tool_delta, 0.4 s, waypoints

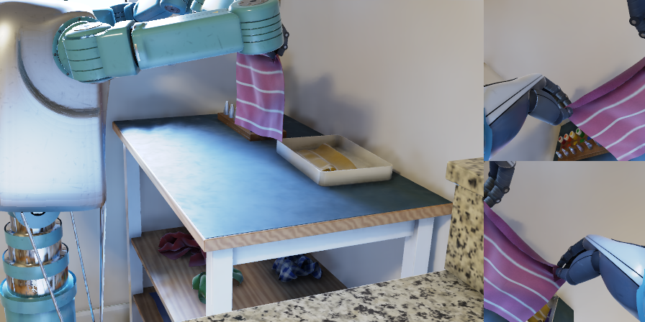R 83 206 1510, 41 88 23, 78 -47 42, 0, tips 16 42 123, 21 57 124, 4 58 125. L -6 207 1677, 38 88 27, -72 47 -52, 1, tips 16 -42 122, 21 -56 124, 5 -58 124. Base. Camera 508, 1 31 95, 100 -2 0

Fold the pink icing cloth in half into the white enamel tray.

R500499499500500500500t500503498i500497499m500499500 L500500499500500500499t500497499i500502499m500500500 B526502396
